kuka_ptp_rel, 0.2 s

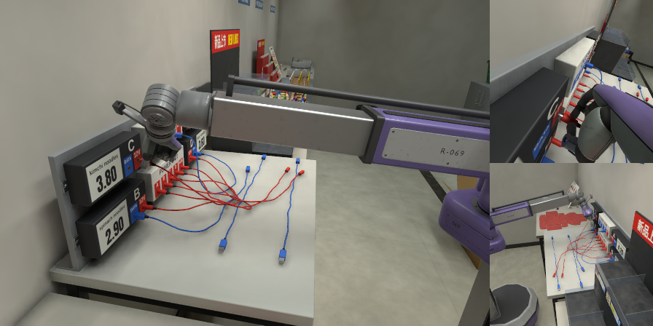R joints 13 96 282 -38 -81 108, 838 -301 1020, 39 -11 -91, -37 -93 -5, 0, tips 16 37 104, 19 58 104, 7 32 70, -8 29 64, -17 31 57. Torso joints 618. Base. Camera 758 489 1354, -19 -90 -39, -98 20 2

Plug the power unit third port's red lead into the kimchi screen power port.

GRIP(0.1)
SET_thumb({thumb_x 0.7, thumb_y 2.7, thumb_z -1.6})
SET_index({index_x 0.2, index_y -2.6, index_z -1.7})
